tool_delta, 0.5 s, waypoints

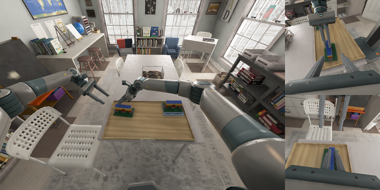R -174 584 543, -63 77 10, 14 0 99, 13. L -275 540 534, 68 72 -11, -16 0 -99, 70. Base. Camera 712, 0 68 73, 100 0 0

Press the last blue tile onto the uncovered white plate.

R473516426499500501569 L500499500500500500500 B501500500
